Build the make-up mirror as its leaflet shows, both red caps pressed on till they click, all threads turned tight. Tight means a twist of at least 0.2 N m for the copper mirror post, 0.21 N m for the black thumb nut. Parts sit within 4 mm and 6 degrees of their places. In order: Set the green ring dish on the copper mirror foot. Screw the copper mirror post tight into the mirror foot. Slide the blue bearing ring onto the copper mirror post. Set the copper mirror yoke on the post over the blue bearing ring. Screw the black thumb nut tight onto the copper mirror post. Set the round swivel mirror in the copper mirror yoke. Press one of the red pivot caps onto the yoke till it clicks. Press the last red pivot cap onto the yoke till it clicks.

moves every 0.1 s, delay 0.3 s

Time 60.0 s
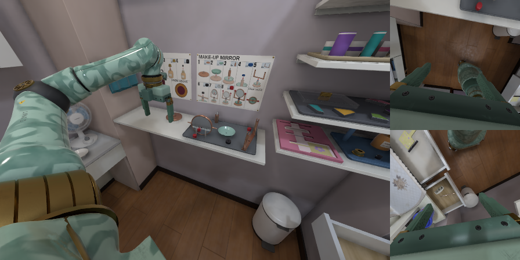C534 R613565261500600499425500566110e621522190 L464562363500600499589500453110e407528325 E542534

hold
R499504499499499499500
R496522495494497497500
R491551486486492493500
R484578474480485489500e502520519
R475593459476477488500e501526524
R466593444475471490500e500531525 L499499499
R460581434478467495500e498534523
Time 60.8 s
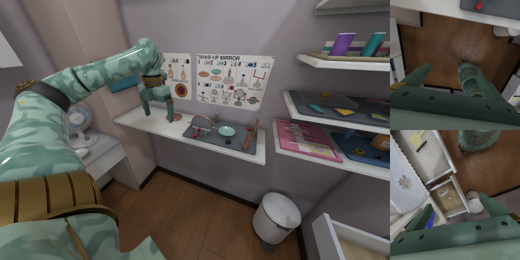C534 R610580257508599485420515558110e622525193 L464562363500600499589500453110e407528325 E542534

R458564432482468500500e497534518
R461545439486473504500e496529515
R470527455490480505500e496522511
R483512475495489504500e498512504
R494503491
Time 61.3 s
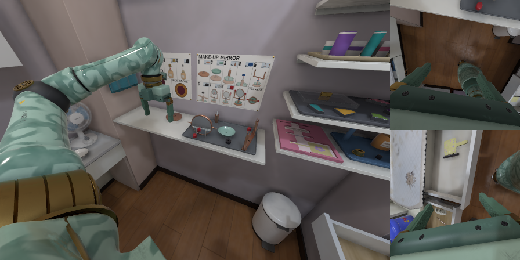C534 R589625222537584461407537491110e621545207 L464562363500600499589500453110e407528325 E542534

R499500498
hold
hold
hold
B502501500
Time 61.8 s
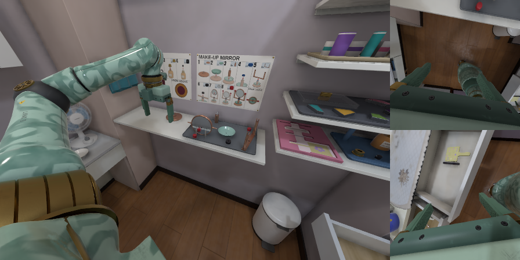C534 R585629215538584461408533481110e621548208 L464562363500600499589500453110e407528325 E542534

B504502500
B507503500
B509504499
B512505499
B514507499
B517508499
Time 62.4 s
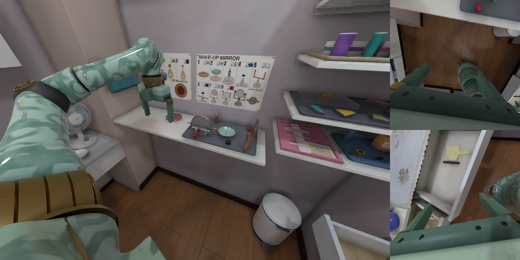C534 R585629215538584461407533481110e621548208 L464562363500600499589500453110e407528325 E542534

B519509499
B521510499
B523510498
B524511498
B526512499
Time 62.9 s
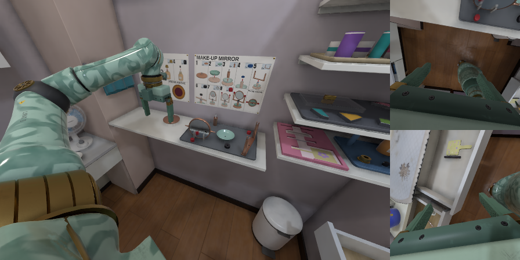C534 R585629215538584461407533481110e621548209 L464562363500600499589500453110e407528326 E542534

B528513499
B529513498
B529513498
B530514498
B531514498
